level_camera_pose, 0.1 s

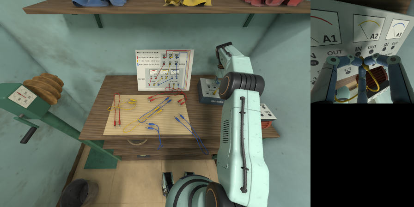R 494 516 548, 40 89 -22, 73 -45 -51, 8, tips 0 -9 131, 12 7 132, -12 6 132. Base. Camera 1521, 0 80 60, 100 0 0
R624629387540589478573455449008t500500500i500500500m500500500 B500500500

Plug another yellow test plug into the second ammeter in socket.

R623629388539589478573455449000t500502500i486495489m515497489
